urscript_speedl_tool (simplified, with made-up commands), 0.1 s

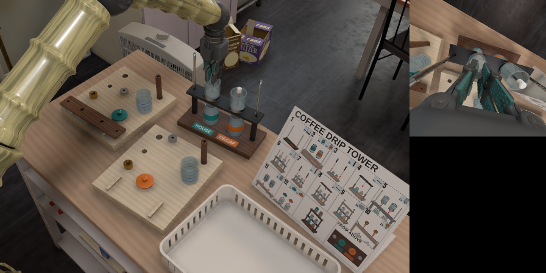R 45 984 1163, 0 100 0, 84 0 -54, 11. Base. Camera 2089, 1 75 67, 100 -2 0

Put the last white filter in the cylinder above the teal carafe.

speedl(in_tool([-0.001, -0.001, 0.025, 0.00, 0.00, 0.00]), a=5)
rq_move(240)
set_base([0.000, 0.000, 0.00])
